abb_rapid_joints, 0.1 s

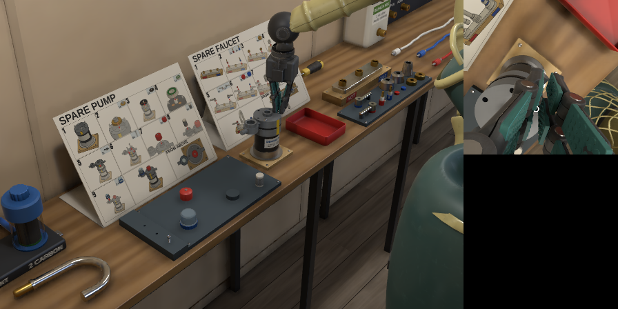R joints 165 32 7 111 -37 -61 102, 638 -368 1017, 0 1 -100, -99 -13 0, 7. Torso joints 485. Camera 28 1120 1910, 38 -74 -55, -89 -46 0
MoveAbsJ [165.0,31.7,7.2,111.3,-37.3,-61.4,101.8], vmax, fine, tool0;
g_MoveTo 7.3;
Set_torso [485.0];

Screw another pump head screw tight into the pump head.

MoveAbsJ [165.8,28.5,4.4,112.0,-34.3,-59.2,113.8], vmax, fine, tool0;
g_MoveTo 0.0;
